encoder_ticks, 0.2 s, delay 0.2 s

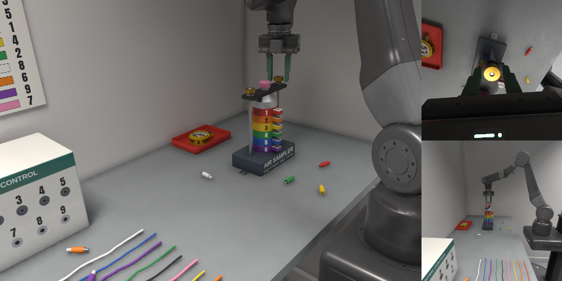R joints 22 34 72 0 74 47, 526 -263 1051, 0 0 -100, -93 -36 0, 38. Torso joints 459. Base. Camera -73 635 1323, 65 -65 -40, -72 -69 -5
2302,2433,2872,2047,2887,2577,38,459,0,0,2048

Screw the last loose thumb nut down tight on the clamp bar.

2303,2433,2871,2047,2888,1990,38,459,0,0,2048
